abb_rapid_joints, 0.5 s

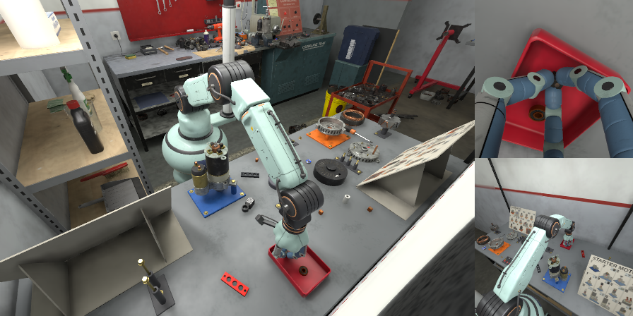R joints 2 52 68 0 55 -93, 626 -20 27, 0 0 -100, -2 100 0, 6, tips 0 -9 146, 10 5 147, -11 6 146. Torso joints 308. Base. Camera 803 -302 658, -64 41 -65, 55 84 -1
MoveAbsJ [1.8,51.9,68.0,0.3,54.8,-92.9], vmax, fine, tool0;
g_MoveTo 5.9;
Set_thumb [0.0,-8.7,145.7];
Set_index [10.1,5.3,146.7];
Set_middle [-11.3,5.8,146.2];
Set_torso [308.0];
Set_base [0.0,0.0,0.0];

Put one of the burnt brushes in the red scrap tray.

MoveAbsJ [1.7,49.1,67.8,0.3,57.9,-92.8], vmax, fine, tool0;
g_MoveTo 22.4;
Set_thumb [0.0,-18.0,145.9];
Set_index [17.2,10.0,146.5];
Set_middle [-17.1,9.7,146.2];
Set_base [-0.1,0.1,0.0];
